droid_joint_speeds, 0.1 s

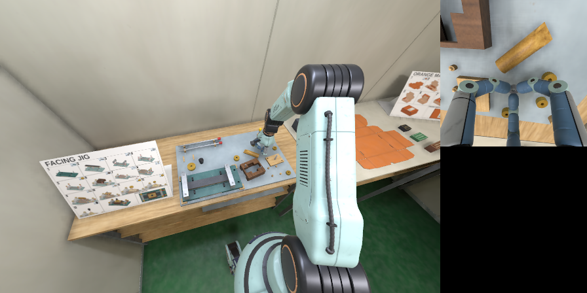R joints 18 42 98 4 33 -5, 482 -168 41, 1 0 -100, 96 -28 1, 13, tips 0 -14 132, 12 7 132, -13 7 132. Torso joints 290. Base. Camera 44 192 734, 59 -15 -79, -24 -97 0

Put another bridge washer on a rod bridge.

[-0.32, -0.29, 0.31, -0.07, -0.04, 0.38, 1.00, 0.000, 0.011, -0.010, -0.005, -0.005, -0.010, 0.000, 0.000, 0.000, 0.000, 0.000, 0.000, 0.00]
